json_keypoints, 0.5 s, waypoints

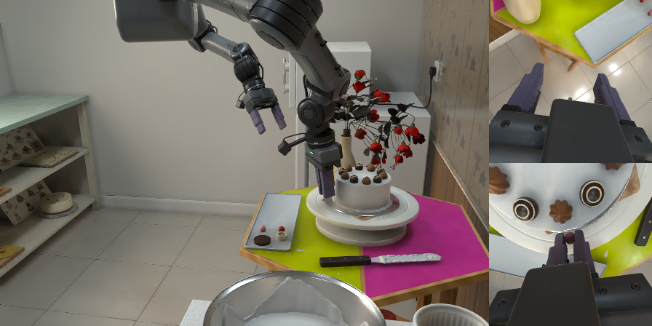R 393 -244 112, 15 3 -99, 21 -98 0, 13. L 299 110 183, 32 -53 -78, -85 -52 0, 70. Base. Camera 150 -1261 553, 4 94 -33, 100 -5 -3
{"right": {"points": [375.4, -247.9, 230.6, 389.8, -227.8, 112.0, 396.9, -260.1, 112.0]}, "left": {"points": [260.0, 173.5, 277.4, 260.2, 86.5, 183.2, 337.4, 133.5, 183.3]}, "base": [0.0, 0.0, 0.000]}

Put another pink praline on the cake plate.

{"right": {"points": [383.1, -245.7, 207.9, 398.0, -226.8, 89.3, 404.6, -256.5, 89.3]}, "left": {"points": [260.4, 173.6, 277.3, 260.6, 86.6, 183.1, 337.8, 133.7, 183.1]}, "base": [-0.2, 0.0, 0.000]}
